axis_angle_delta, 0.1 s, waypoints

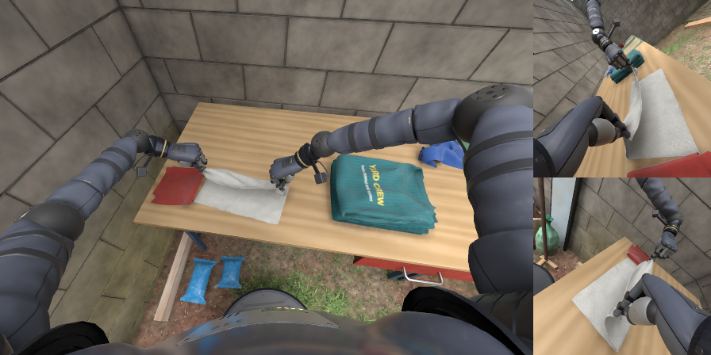R 489 -83 899, -6 5 -100, 10 99 5, 0, tips 7 51 121, 19 36 120, 6 46 63, -10 43 56, -22 42 51. L 595 188 897, 7 -30 -95, 5 95 -30, 0, tips 8 -50 123, 19 -39 121, 6 -47 62, -10 -43 56, -22 -42 51. Base. Head -5 55. Camera 122 -6 1496, 57 -5 -82, -9 -100 0

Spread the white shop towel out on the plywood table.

right position: -3.3 1.3 -2.7; rotation: -0.81 0.54 0.20 4.9; thumb: 0.9 0.7 -0.2; index: 0.1 -0.4 -0.3; middle: 0.0 -0.1 0.0; ring: 0.1 0.0 0.0; little: 0.1 0.0 0.0
left position: -3.0 1.2 -2.6; rotation: -0.37 0.64 -0.67 3.0; gripper: 0.1; thumb: 0.9 -1.3 -0.4; index: 0.1 0.6 -0.3; middle: 0.0 0.2 0.0; ring: 0.1 0.1 -0.1; little: 0.0 0.0 0.0
base: 0.0 0.0 -0.1
head: 0.1 0.0
